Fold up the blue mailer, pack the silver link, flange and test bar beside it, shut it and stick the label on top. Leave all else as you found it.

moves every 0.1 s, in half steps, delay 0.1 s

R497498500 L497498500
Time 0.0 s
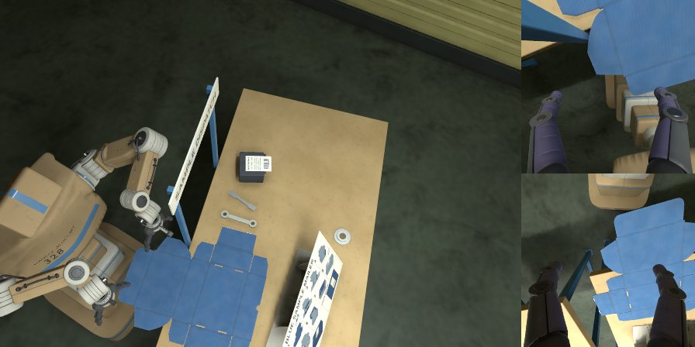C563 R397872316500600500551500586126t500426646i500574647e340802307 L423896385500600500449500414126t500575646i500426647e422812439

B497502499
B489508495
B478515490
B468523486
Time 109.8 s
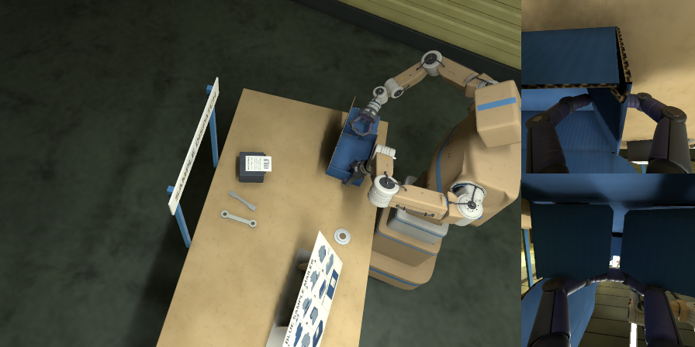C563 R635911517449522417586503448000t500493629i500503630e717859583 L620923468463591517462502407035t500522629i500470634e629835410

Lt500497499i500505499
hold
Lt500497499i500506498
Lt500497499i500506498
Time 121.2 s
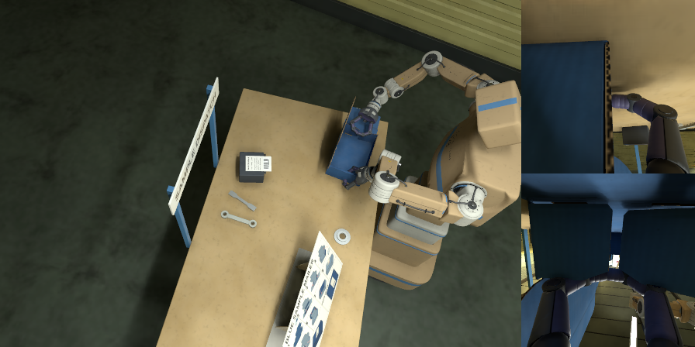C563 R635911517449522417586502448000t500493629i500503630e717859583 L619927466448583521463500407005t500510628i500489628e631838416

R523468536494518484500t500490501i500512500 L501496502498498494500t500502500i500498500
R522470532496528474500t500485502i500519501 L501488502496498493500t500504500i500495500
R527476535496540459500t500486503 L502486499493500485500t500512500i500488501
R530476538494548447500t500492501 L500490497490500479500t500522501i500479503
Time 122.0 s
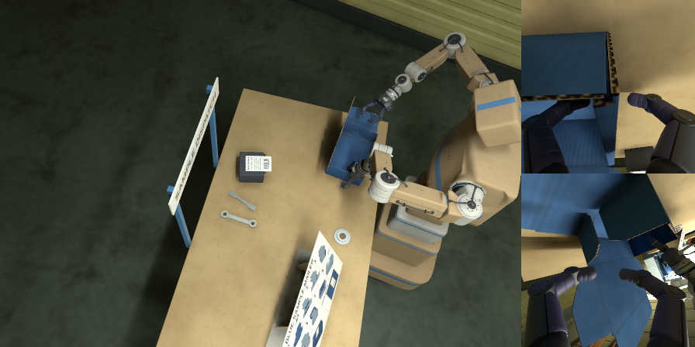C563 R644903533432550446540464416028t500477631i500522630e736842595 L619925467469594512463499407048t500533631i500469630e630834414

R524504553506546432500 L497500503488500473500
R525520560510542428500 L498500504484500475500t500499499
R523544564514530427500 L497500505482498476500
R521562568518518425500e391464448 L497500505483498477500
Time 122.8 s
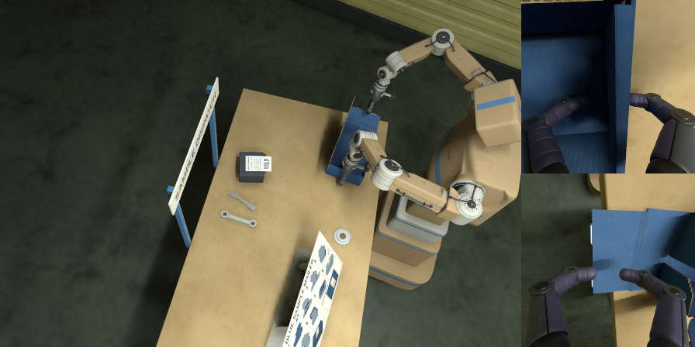C563 R655922560491598481465479409028t500478630i500522630e712827584 L618926469498600495463495407048t500532630i500468630e635834426

R503542500 L507502505
L505502503
L504504502
L503508500
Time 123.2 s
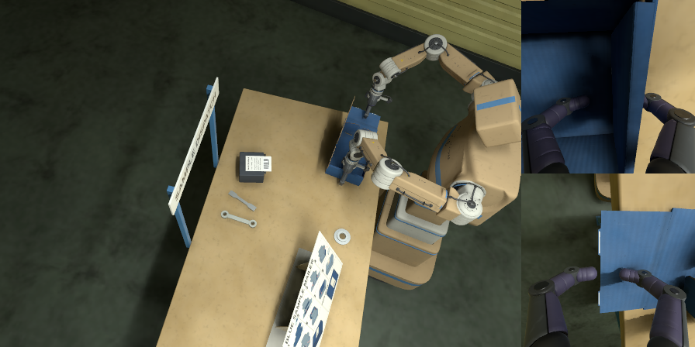C563 R656930560494599484464483408028t500478630i500522630e707832581 L619927470498600495463494407048t500532630i500468630e635834427

L503510500
L503510500
L503510497
L503512497
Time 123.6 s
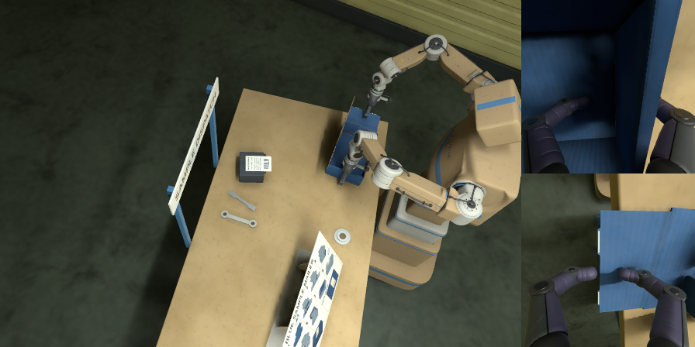C563 R656929560494599484464483408028t500478630i500522630e707832581 L619929471498600495463495407047t500532630i500469629e636836428

Li500498503
Li500496504
Li500496505
R502498499 Li500495506
Li500494506
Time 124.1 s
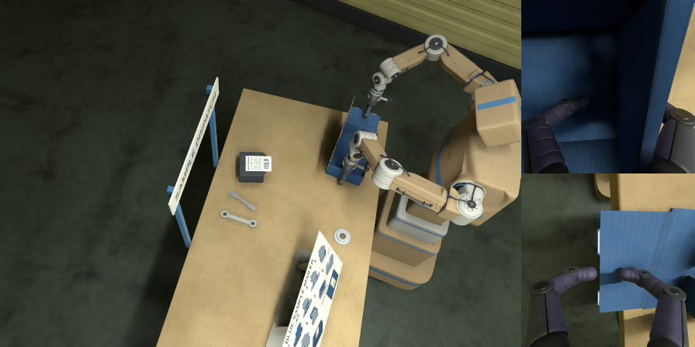C563 R656929560494599484464483408028t500478630i500522630e707832581 L619930472498600496463496407045t500533630i500471627e636836428

R500502500502502499500 Li500493507
R497504500503502497500
R498504494 Li500492507
R497502490 Li500491507
R496500485i500501502
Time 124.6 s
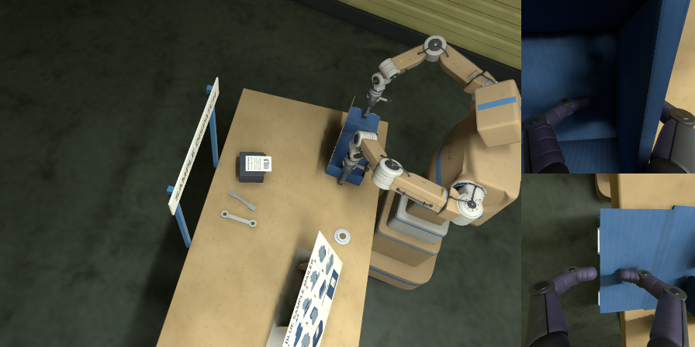C563 R655930560495599485463484408027t500478630i500521629e705833580 L619929472498600496463496407046t500533630i500471628e636836428

R496498483i500503503 Li500490507
R498488488497500503500i500503504 Li500489508
R499474493488500505500i500504504
R499460493481500508500i500502502 Li500488508
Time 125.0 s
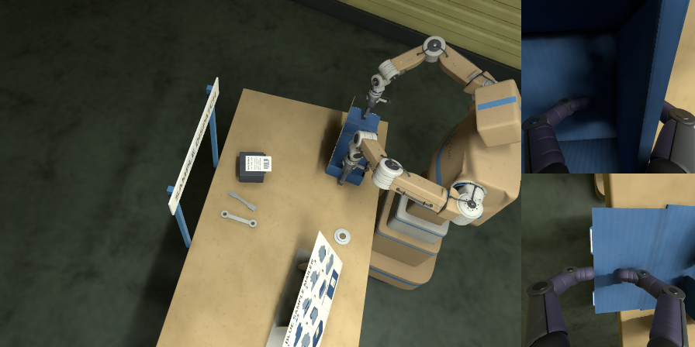C563 R654929558494599485463483409029t500475631i500521630e705832579 L619929472498600496463496407045t500533630i500471629e636836428

R498452491475500511500t500503499i500500499 Li500487508
R497452487471500512500t500504499 Li500486508
R494452481466500513500
R494462481472498516500t500505499 Li500485507
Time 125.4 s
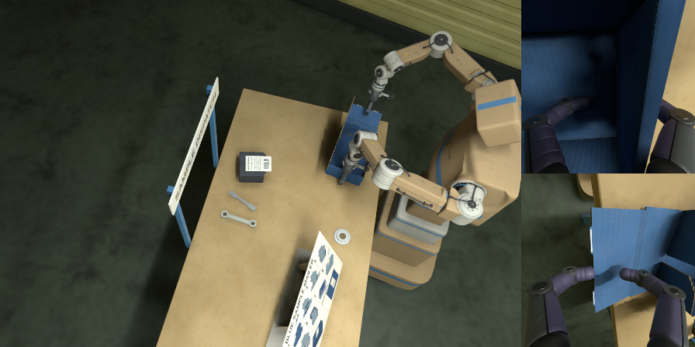C563 R654921557488594469464466413031t500475631i500522631e713831585 L619929472498600496463496407046t500533630i500470630e636836428

R496472480479498518500
R496480480484498519500t500505499 Li500484507
R496482480486498517500t500505499 Li500483507
R496484480484498519500
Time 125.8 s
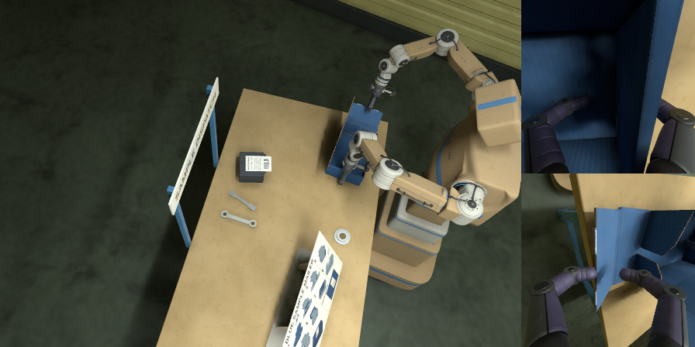C563 R653915555477586455470449419028t500478629i500522631e721832590 L619929471498600496463496407046t500533630i500470630e636836427

R497486481484498519500 Li500483507
R497488484484498519500t500501501 Li500483507
R497488484486498517500t500500501 Li500483507
R496494483489498512500t500499501 Li500482507
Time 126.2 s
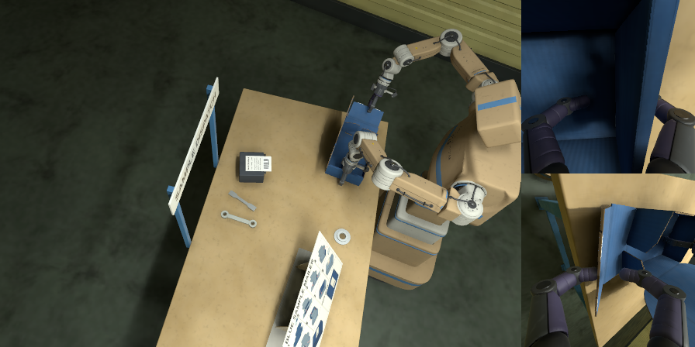C563 R652912551468578446478438425025t500480629i500522631e727836593 L619929471498600497463496407047t500533630i500469630e635836427

R497502484t500499501
R495516488506502492500t500499501e474494491
R498526494517502480500t500499500 Li500481508
R499518498514502483500
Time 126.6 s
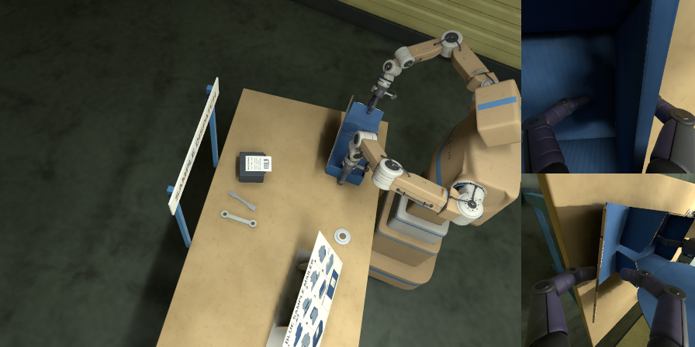C563 R651912549465574442481434427027t500479630i500522631e727837593 L619929471498600496463496407047t500533630i500469630e635836427

Li500481507
R502500499 Li500481507
hold
R499500496503500497500i500495500
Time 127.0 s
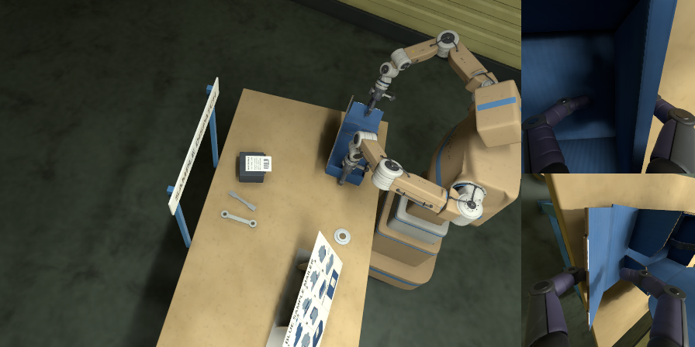C563 R651916549471581448475441423028t500477630i500522631e723836591 L619929471498600497463496407047t500533630i500469630e635836427

R494516487511502488500
R492532478519502479500i500495500 L503514497
R492538475526502475500i500495500 Li500480507
R493536480530502477500i500495500
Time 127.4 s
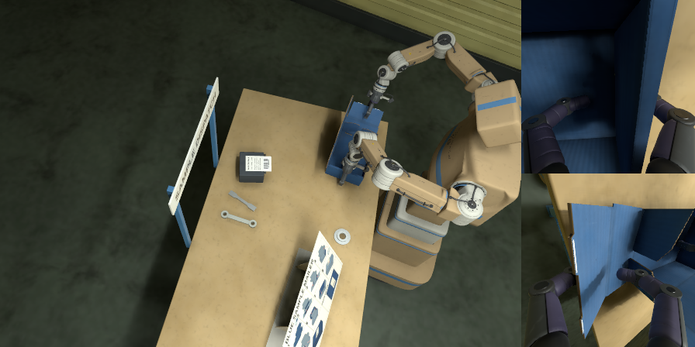C563 R650919548475584452471446421025t500477630i500518631e716835588 L619929471498600496463496407047t500532630i500469630e635836427

R496530485531500481500i500495500
R499524490530500485500i500495500
R499516493528500490500i500495500
R498512491522500492500i500495500
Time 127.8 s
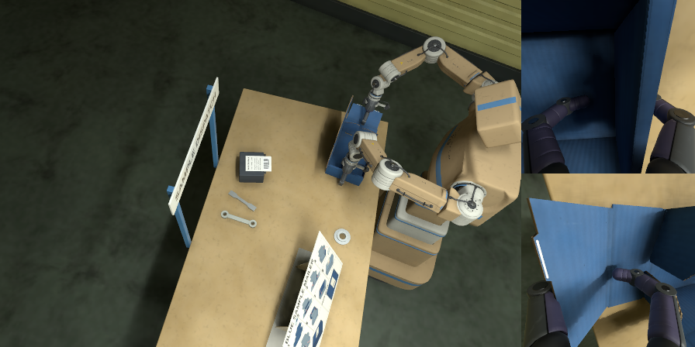C563 R649927546490596473463471412019t500476630i500512631e704834578 L619929471498600497463496407047t500532630i500469630e635836427

R499508490513498494500t500502500i500495500
R498506488507498496500i500495500 Li500479507
Rt500506499i500497498
Rt500508498i500496497
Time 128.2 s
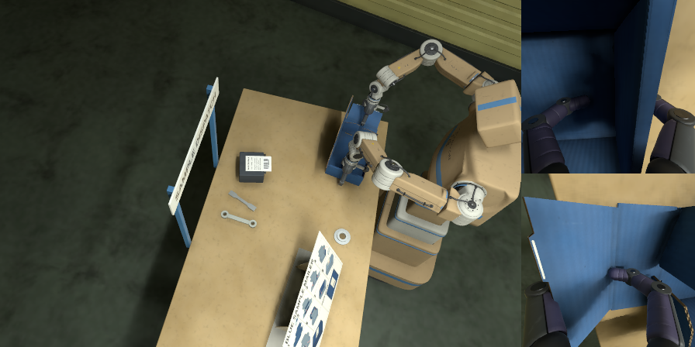C563 R650928546493598483463482409017t500475630i500508631e699833574 L619929471498600497463496407047t500532630i500469630e635836427

Ri500496496
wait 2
R498504488
R498498488
R497490487497498500500
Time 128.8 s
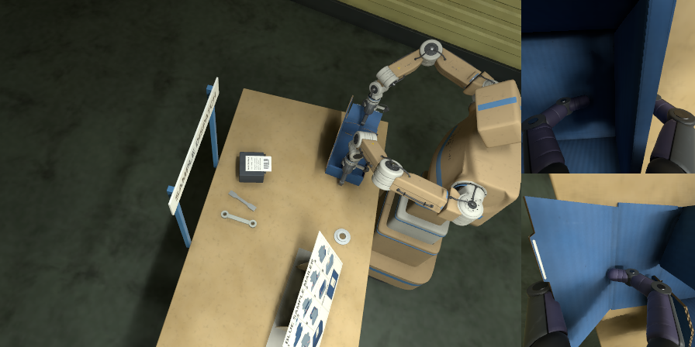C563 R650928546494598484462483409012t500478629i500507629e699833574 L619929471498600497463496407048t500532630i500469630e635836427

R497480484496498501500i500498500 Li500479506
R497470484494500502500 Li500478506
R496462483t500504498i500499500
R496470483t500506497i500499499
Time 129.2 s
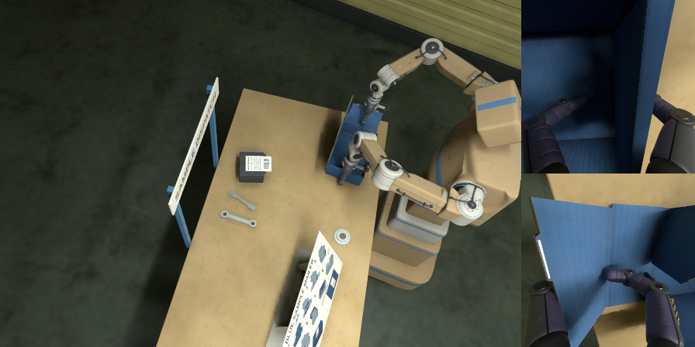C563 R649924545493598482463480409009t500478630i500504628e700831575 L619929471498600497463496407048t500532630i500468630e635836427

R498486488498498501500i500498499
R499496493t500508498i500495498
Rt500508498i500494498 Li500480507
R502498499500500500500t500508498 L502498499500500500500
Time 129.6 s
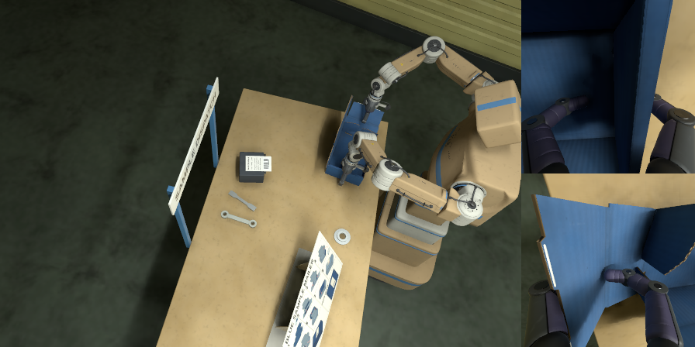C563 R649921543492598480463479410004t500481629i500502627e701829575 L619929471498600497463496407048t500532630i500468630e635836427

Rt500507498i500496499
Ri500495498
Li500488503
Li500490503
Li500492503
